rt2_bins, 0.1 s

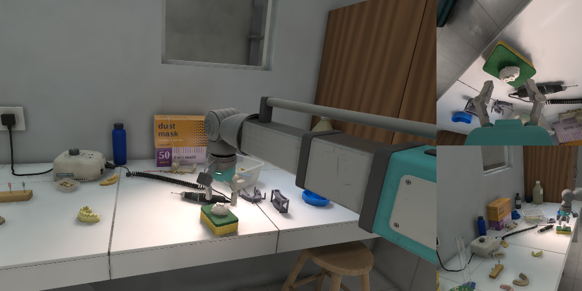R 229 -675 68, -6 -8 -99, 78 -62 0, 54. Camera 427 -108 377, -29 -92 -27, -96 29 6

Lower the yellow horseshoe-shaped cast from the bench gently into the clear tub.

0 128 128 128 128 128 128 60
